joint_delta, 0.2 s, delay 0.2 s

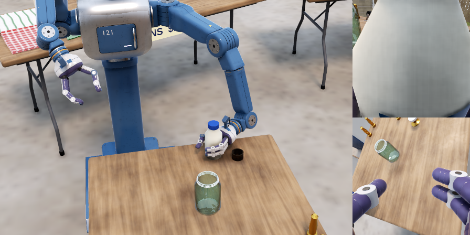R joints 161 0 109 74 -29 22, 637 -118 359, 60 46 -65, 25 -88 -40, 54, tips 0 -38 145, 12 33 146, -12 33 146. L joints 91 31 71 92 -85 -71, 611 270 55, 57 -82 -7, -82 -57 0, 30, tips 0 30 145, 12 -17 145, -12 -17 145. Torso joints 695. Camera 2015 -6 1149, -83 10 -55, 15 99 -4

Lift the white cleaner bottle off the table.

R476471468423510725503t500501500i500504500m500504500 L500500500500500500489t500493500i500503500m500503500
